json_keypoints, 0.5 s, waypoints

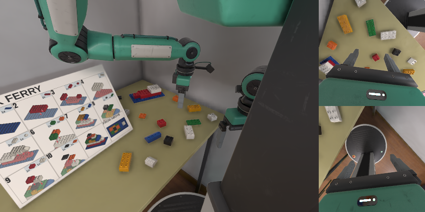R 124 -102 108, 0 0 -100, 0 -100 0, 110. L 362 22 128, 1 1 -100, -93 37 -1, 80. Base. Camera -204 190 491, 82 -11 -56, -12 -99 1
{"right": {"points": [124.1, -102.4, 228.2, 123.8, -37.4, 108.2, 123.8, -167.4, 108.2]}, "left": {"points": [360.7, 20.3, 248.0, 315.6, 39.8, 127.7, 408.4, 3.4, 128.3]}, "base": [0.0, 0.0, 0.000]}

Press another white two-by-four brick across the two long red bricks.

{"right": {"points": [124.3, -102.3, 228.1, 123.9, -37.3, 108.1, 123.9, -167.3, 108.1]}, "left": {"points": [287.0, -3.8, 192.6, 238.1, 1.0, 72.3, 337.5, -6.7, 72.9]}, "base": [-0.1, 0.0, 0.000]}
